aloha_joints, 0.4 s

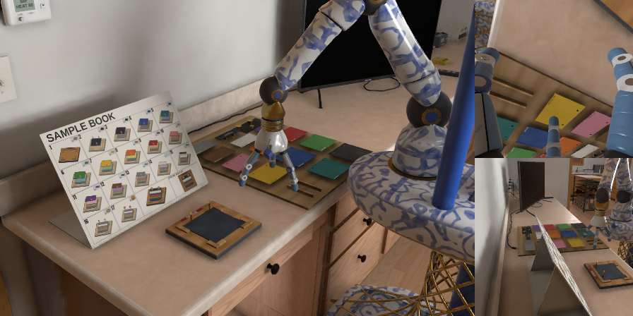R joints -27 27 16 116 -12 38 51, 370 269 840, 1 0 -100, 100 1 1, 142, tips 0 -82 146, 71 41 147, -71 41 147. Torso joints 478. Base. Camera -313 1235 1492, 57 -69 -45, -77 -64 1
[-0.477, 0.472, 0.283, 2.025, -0.208, 0.664, 0.883, 1.00, 0.000, -0.082, 0.146, 0.071, 0.041, 0.147, -0.071, 0.041, 0.147, 0.478, 0.000, 0.000, 0.000]

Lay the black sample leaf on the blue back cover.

[-0.274, 0.346, 0.271, 2.257, -0.177, 0.558, 0.670, 1.00, 0.000, -0.083, 0.147, 0.071, 0.041, 0.147, -0.071, 0.041, 0.147, 0.478, 0.000, 0.000, 0.000]
